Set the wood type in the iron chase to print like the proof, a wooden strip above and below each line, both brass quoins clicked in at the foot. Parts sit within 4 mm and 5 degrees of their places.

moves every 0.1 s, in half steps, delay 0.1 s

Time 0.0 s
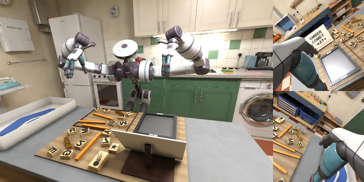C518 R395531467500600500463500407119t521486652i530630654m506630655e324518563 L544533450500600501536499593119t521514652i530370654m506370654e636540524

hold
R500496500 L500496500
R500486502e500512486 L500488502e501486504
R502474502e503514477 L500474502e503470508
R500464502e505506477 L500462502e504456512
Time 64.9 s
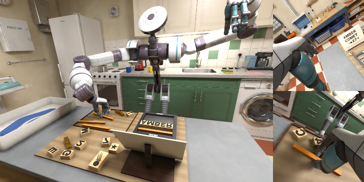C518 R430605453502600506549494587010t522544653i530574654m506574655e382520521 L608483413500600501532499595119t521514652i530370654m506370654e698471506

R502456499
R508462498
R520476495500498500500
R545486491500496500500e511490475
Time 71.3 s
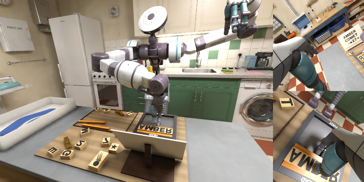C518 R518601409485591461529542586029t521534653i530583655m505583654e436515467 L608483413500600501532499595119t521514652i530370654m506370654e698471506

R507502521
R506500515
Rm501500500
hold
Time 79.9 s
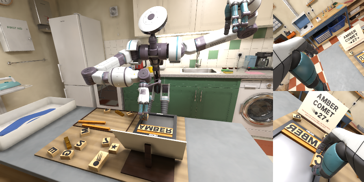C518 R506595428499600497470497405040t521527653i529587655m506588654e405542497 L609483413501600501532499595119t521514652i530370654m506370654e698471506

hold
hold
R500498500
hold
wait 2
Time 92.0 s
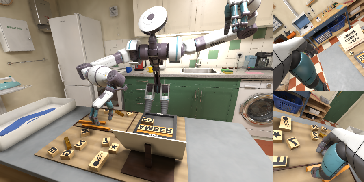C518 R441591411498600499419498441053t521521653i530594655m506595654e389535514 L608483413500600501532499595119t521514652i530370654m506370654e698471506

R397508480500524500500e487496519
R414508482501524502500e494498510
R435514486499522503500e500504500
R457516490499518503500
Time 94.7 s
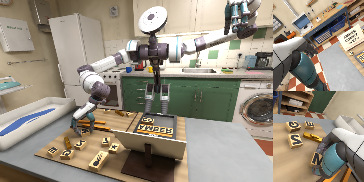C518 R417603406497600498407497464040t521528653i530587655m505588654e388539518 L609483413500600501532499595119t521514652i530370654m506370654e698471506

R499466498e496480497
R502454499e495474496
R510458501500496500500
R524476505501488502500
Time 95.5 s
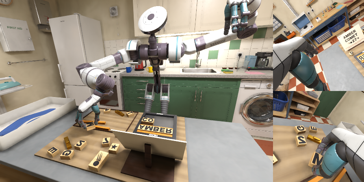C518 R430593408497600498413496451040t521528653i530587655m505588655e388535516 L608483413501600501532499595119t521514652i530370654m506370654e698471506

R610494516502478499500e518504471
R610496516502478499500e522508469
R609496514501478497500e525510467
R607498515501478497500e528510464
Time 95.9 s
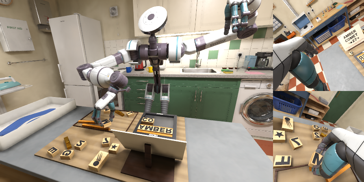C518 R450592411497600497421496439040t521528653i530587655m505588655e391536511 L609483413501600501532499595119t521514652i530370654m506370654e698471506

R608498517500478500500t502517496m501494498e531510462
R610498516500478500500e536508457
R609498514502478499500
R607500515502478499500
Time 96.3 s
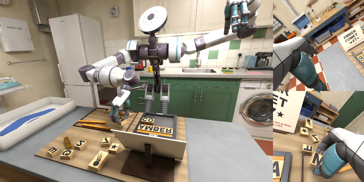C518 R473592414497600497432496427040t522528653i530587655m506588654e397538503 L608483413501600501532499595119t521514652i530370654m506370654e698471506

R608502517500478500500e544514457
R607502515499478498500e548510455
R609502514501478497500e551508453
R609504514502478499500e554510454
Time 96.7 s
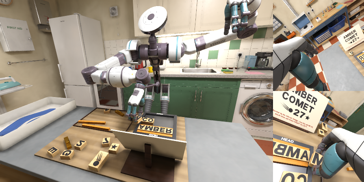C518 R498592418498600497446496416040t522528653i530587655m506588654e410541492 L608483413501600501532499595119t521514652i530370654m506370654e698471506

R607504515500478500500e557510454
R603506516500478500500e555510460
R585506512499478498500e542508469
R564506508499478498500
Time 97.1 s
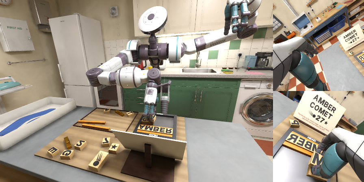C518 R517593420498600497458496409040t522528653i530587655m506588654e419543484 L609483413501600501532499595119t521514652i530370654m506370654e698471506

R541512507502482499500
R523512503502488499500
R510510501499494498500
R503504501
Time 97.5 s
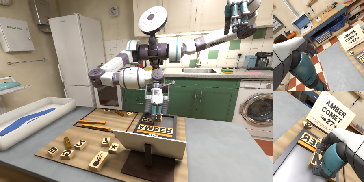C518 R525596421499600497468497405040t522528653i530587655m506588654e423544481 L608483413501600501532499595119t521514652i530370654m506370654e698471506

hold
Rt503517496
hold
R500502500
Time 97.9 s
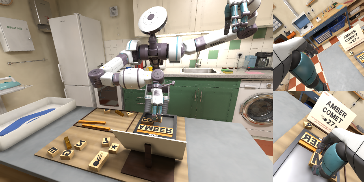C518 R525596421499600496469496405040t522528653i530588655m506588654e423544482 L608483413500600501532499595119t521514652i530370654m506370654e698471506

R502508499498502501500
R502518499
R500526500
R497528502
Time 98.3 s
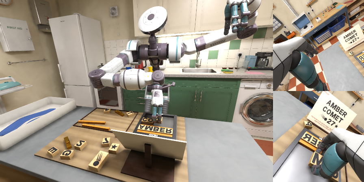C518 R525599421499600496468495405040t523528653i530588655m506588654e424546482 L608483413500600501532499595119t521514652i530370654m506370654e698471506

R495526503t501513498i499491498m500496499e497506506
R496516500t500504500i500497500m500499500
R497506499t500499500i500501500m500501500
hold
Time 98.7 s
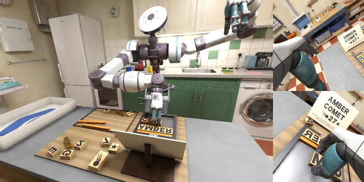C518 R525602421499600495468495405041t523526653i530588655m506588655e423547483 L608483413501600501532499595119t521514652i530370654m506370654e698471506

Ri500501500m500501500
Rt500499500i500501500m500501500
Rt500497500i500503500m500503500
Rt500495500i500504500m500504500
Rt500497500i500504500
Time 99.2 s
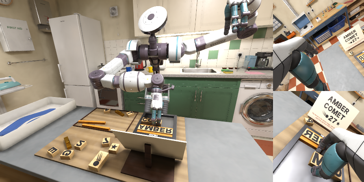C518 R524603421499600495468495405047t523524653i530591655m506591655e423547483 L608483413500600501532499595119t521514652i530370654m506370654e698471506

Rt499499500i500502500
R500494500t499500500
R501486502
R501474502
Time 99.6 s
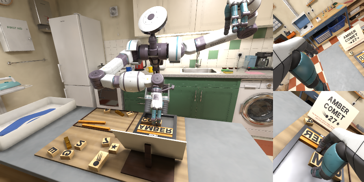C518 R524602421499600495468495405052t522522653i530594655m506594655e423547483 L608483413500600501532499595119t521514652i530370654m506370654e698471506

R500464500m500501500
R493464495500508500500
R482474492500516500500
R462484485500526500500e496492500
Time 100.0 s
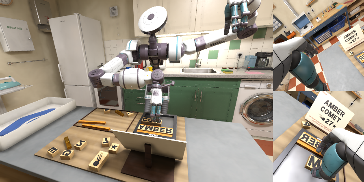C518 R523595421499600495465495407052t522522653i530594655m506595655e423545482 L608483413500600501532499595119t521514652i530370654m506370654e698471506

R438488475500532500500e485490506
R417490466500534500500e474492515
R404492464503534501500e468494520
R398492461501534502500e467492523
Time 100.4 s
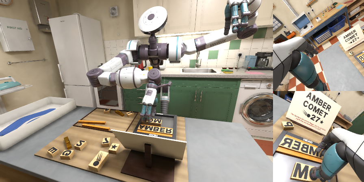C518 R510593416498600496445496417052t522522653i530594655m506595655e420544484 L609483413500600501532499595119t521514652i530370654m506370654e698471506

R398494461500536500500e469492522
R400496460500536500500e472494520
R398496461501534502500e476494518
R397494459499534503500e479492516
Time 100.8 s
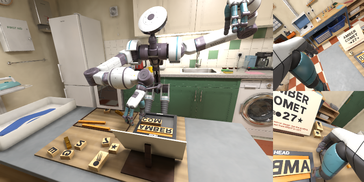C518 R488592408498600497425497433052t522522653i530594655m506595655e413543489 L608483413500600501532499595119t521514652i530370654m506370654e698471506

R398496461498534501500e481492515
R400498460498534501500e485494511
R398500461500534500500e489494509
R400500460500536500500e491494505
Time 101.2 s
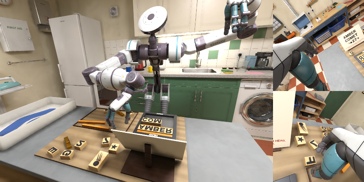C518 R467591400497600498411497454052t522522653i530594655m506595655e409541492 L608483413500600501532499595119t521514652i530370654m506370654e698471506

R400498460498534501500e496492500
R401502462499534503500e499494498
R398500461499534503500e502492495
R400502460500534500500e507492492
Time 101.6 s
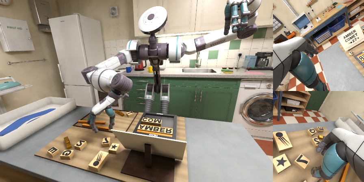C518 R446591392497600499403497477052t522522653i530594655m506595655e408540493 L608483413500600501532499595119t521514652i530370654m506370654e698471506

R400504460500534500500e511492487
R399504458498534501500e515490482
R398506461499534503500e520492478
R398506461499536503500e526490472
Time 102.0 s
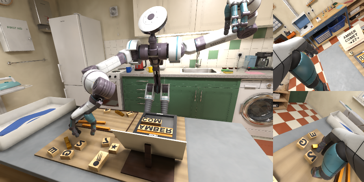C518 R422591383497600500400497505052t522522653i530594655m506595655e411537489 L608483413501600501532499595119t521514652i530370654m506370654e698471506

R400506460499536503500e534486467
R401506459499534503500e544480459
R406506459498534501500
R419508465497534504500
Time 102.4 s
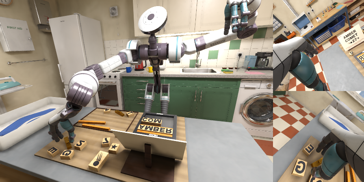C518 R403593376498600501404498528052t522522653i530594655m506595655e417535483 L608483413501600501532499595119t521514652i530370654m506370654e698471506

R437510473497532504500
R461516483497526504500t500499500
R478516489499520503500
R493514495499510503500
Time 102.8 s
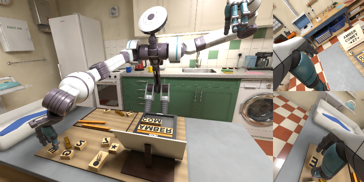C518 R391595371498600501412498548053t522521653i530594655m506595655e432530472 L608483412501600501532499595119t521514652i530370654m506370654e698471506

hold
hold
R499500498
hold
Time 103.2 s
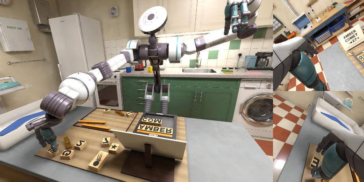C518 R391596371497600501414497550053t522521653i530594655m506595655e437530469 L608483413501600501532499595119t521514652i530370654m506370654e698471506

hold
hold
hold
R501510502500502500500
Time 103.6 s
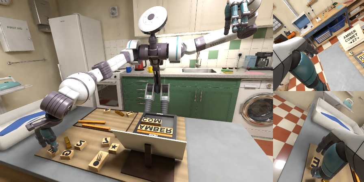C518 R391596371497600501413497550053t522521653i530594655m506595655e437530469 L609483413500600501532499595119t521514652i530370654m506370654e698471506

R503520501t500502500i499497500m500498500
R503530501501502502500t500505500i499494500m500495500
R502530499i500494500m500495500
R502524499t500504500i500494500m500495500
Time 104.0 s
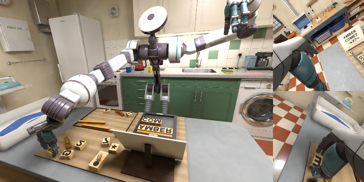C518 R391601371497600501414496551046t522524653i530590655m506591655e440531468 L608483413501600501532499595119t521514652i530370654m506370654e698471506

R500514500t500504500m500495500
Rt500503499i500497499m500499499
Rt500510498i500493498m500498499
Rt501517497i500490498m500497499
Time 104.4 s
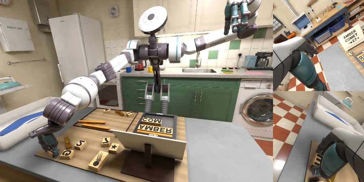C518 R391603371496600501414496551042t522525653i530587655m506588654e443532467 L608483413500600501532499595119t521514652i530370654m506370654e698471506

Rt501517497i500489498m500496499
Rt502517497i500488498m500494499
R500492500i499487497
R500482500
R500466500
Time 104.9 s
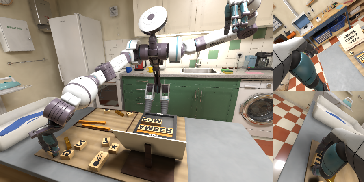C518 R391603371496600501414496551040t522527653i530586655m506588654e442532467 L609483413500600501532499595119t521514652i530370654m506370654e698471506

R502458499499498498500
R508462502500492500500
R520478507500484500500
R540490514502476499500e426516548
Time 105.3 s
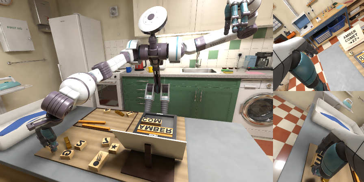C518 R392595371496600501413496549040t522527653i529586655m506587654e435530470 L608483413500600501532499595119t521514652i530370654m506370654e698471506

R560492521501470497500
R585492528501468497500
R597494535501468497500
R605496535502466499500e458518540
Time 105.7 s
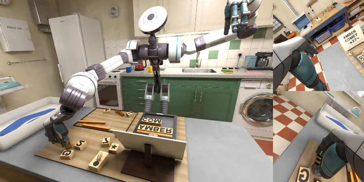C518 R403593375496600500405496531040t522527653i529586655m506587654e420535480 L608483413500600501532499595119t521514652i530370654m506370654e698471506

R604496534502466499500e468512532
R604498534501468497500e477512524
R602498534501468497500e483512519
R604498534501466497500e489510513
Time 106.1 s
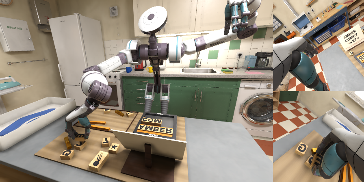C518 R425592382495600499400495508040t522527653i529586655m506587654e413538487 L609483413500600501532499595119t521514652i530370654m506370654e698471506

R602498534503466498500e493510508
R604498534502468499500e498508505
R604500534502468499500e503508501
R604500533501466497500e506506499
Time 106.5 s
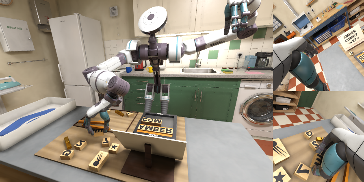C518 R446592389496600498401495484040t522527653i529586655m506587654e411540489 L608483413500600501532499595119t521514652i530370654m506370654e698471506

R604500534501466497500e509508495
R604498534502468499500e513506490
R602502534502468499500e516508488
R601500533502468499500e518506487
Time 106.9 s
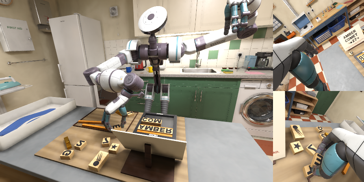C518 R467592396496600498408495461040t522527653i529586655m506587654e413542489 L608483413501600501532499595119t521514652i530370654m506370654e698471506

R601500533501466497500e520506487
R602502534501466497500e523508485
R601502533502468499500e526504481
R602502534500468500500e531504478
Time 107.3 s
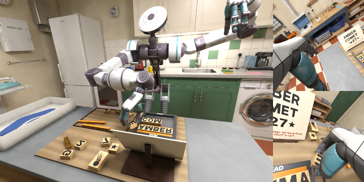C518 R488592403497600497420496440040t522527653i529586655m506587654e417543486 L608483413501600501532499595119t521514652i530370654m506370654e698471506

R602502534500468500500e531504478
R602502534501468497500e534506479
R601504533502468499500e537504477
R598504532502466499500e537504477
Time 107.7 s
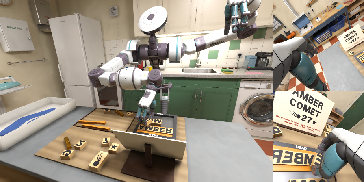C518 R512593411498600497438496422040t522527653i529586655m506587654e426544480 L608483413501600501532499595119t521514652i530370654m506370654e698471506

R593504530500466500500e537504479
R579504527499468498500e526502485
R562506520499470498500t501518496i500488497e516498491
R537512513502474499500
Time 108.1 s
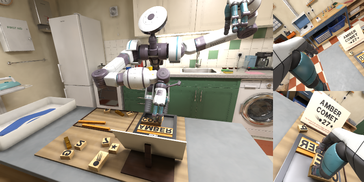C518 R531594417498600496458495409040t522527653i529586655m506587654e433544476 L609483413501600501532499595119t521514652i530370654m506370654e698471506

R521512509501482497500
R507508505501490497500
R501504502
hold
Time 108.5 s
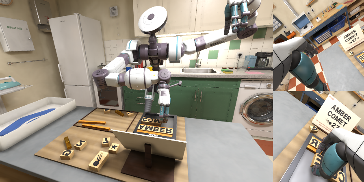C518 R535596418499600496469496405040t521527653i530586655m506587654e432545476 L608483413501600501532499595119t521514652i530370654m506370654e698471506

hold
R501504497500504500500
R501510497498506501500
R501520497
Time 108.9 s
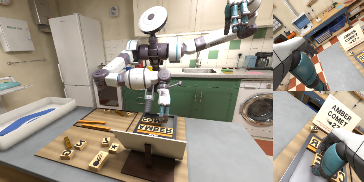C518 R535596418499600496468496405040t521527653i530586655m506587654e432545476 L608483413500600501532499595119t521514652i530370654m506370654e698471506

R502526499
R498528501
R495526503t501513498i500491498m500496499e496506505
R494516501t500504500i500497500m500499500
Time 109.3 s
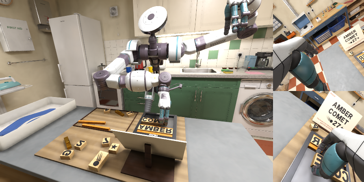C518 R535601418498600496467496406040t521527653i530586655m506587654e433548477 L608483413500600501532499595119t521514652i530370654m506370654e698471506

R497506499t500499500i500501500m500501500
hold
Ri500501500m500501500
Rt500499500i500501500m500501500
Rt500497500i500503500m500503500
Rt500495500i500506500m500505500
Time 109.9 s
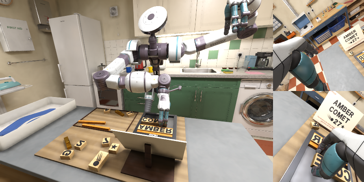C518 R534603418498600496467496406044t521524653i530588655m506589655e433548477 L608483413500600501532499595119t521514652i530370654m506370654e698471506

Rt500497500
Rt500499500
R500496500t500501500m500502500
R499488503
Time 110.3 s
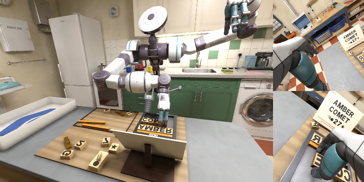C518 R534603418498600496467495406053t521521653i530594655m506593655e433548477 L608483413500600501532499595119t521514652i530370654m506370654e698471506

R499474503
R500464500500498500500
R495462503500484500500
R488466507500464500500e449462515
